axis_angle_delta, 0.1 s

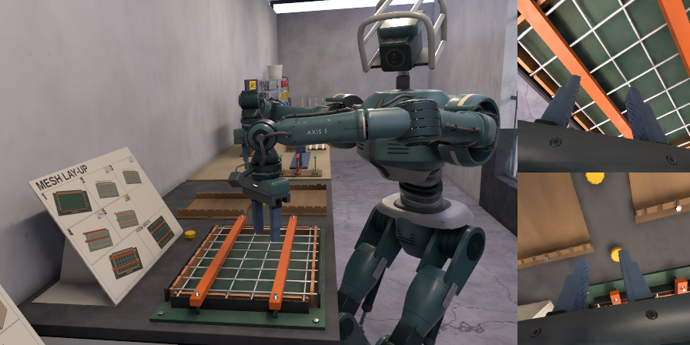R 329 -338 163, 0 0 -100, -70 72 0, 34. L 579 61 114, 1 -1 -100, -3 -100 1, 52. Base. Camera 1076 744 436, -56 -80 -22, -81 59 -5

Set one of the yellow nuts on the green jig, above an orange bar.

right position: 0.1 -0.1 0.0; rotation: 0.84 0.48 -0.26 0.1
left position: 0.0 -0.1 0.0; rotation: 0.68 0.67 -0.32 0.1
base: 0.8 0.0 -3.2
